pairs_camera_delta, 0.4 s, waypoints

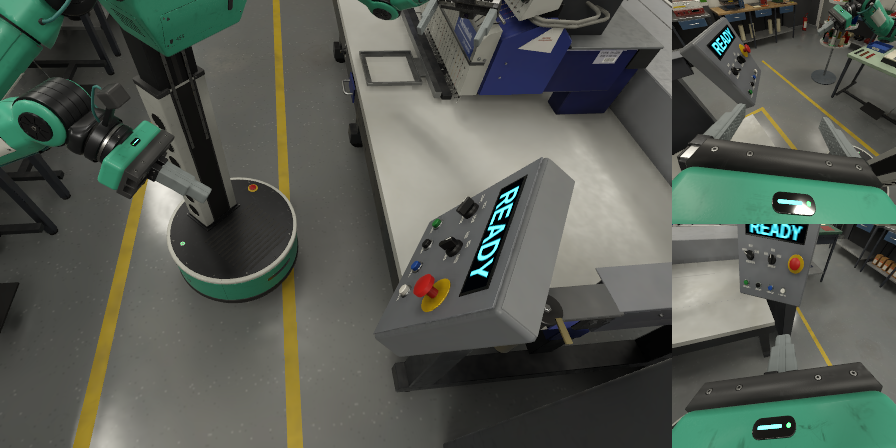R -203 -47 580, 81 49 31, -12 67 -74, 0. L 228 -386 778, -48 87 -13, -82 -39 41, 110. Camera 1728, 6 -57 -82

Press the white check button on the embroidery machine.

R: position x=+71 y=+26 z=+23 rotation rx=+5.2 ry=-0.5 rz=+9.3 | L: position x=+0 y=-1 z=+0 rotation rx=-0.1 ry=+0.0 rz=+0.0
